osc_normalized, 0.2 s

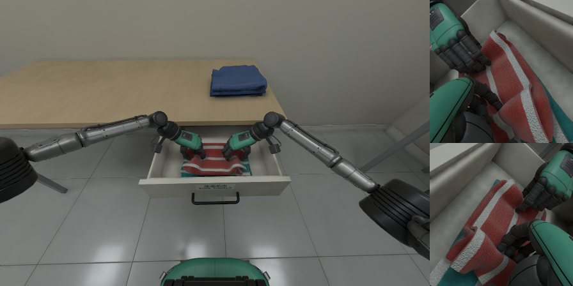R 542 -90 698, 0 1 -100, 0 100 1, 46, tips 15 19 124, 21 80 125, 4 80 125, -12 76 122, -27 78 109. L 546 87 696, 0 -2 -100, 0 100 -2, 28, tips 15 -19 124, 15 -80 124, 7 -44 74, -10 -40 66, -21 -39 59. Base. Head 0 35. Camera 189 0 1197, 66 0 -75, 0 -100 0

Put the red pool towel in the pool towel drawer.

[0.001, -0.017, 0.002, 0.000, 0.000, 0.000, -0.15, -0.001, -0.019, 0.000, 0.000, 0.018, 0.003, -0.003, 0.020, 0.002, 0.001, 0.015, 0.000, 0.000, 0.015, 0.000, 0.001, 0.019, 0.003, 0.000, 0.000, 0.000, 0.28, 0.000, 0.017, 0.000, 0.000, -0.014, 0.003, 0.000, 0.000, 0.000, 0.000, 0.000, 0.000, 0.000, 0.000, 0.000, 0.000, 0.000, 0.000, 0.000, 0.000]
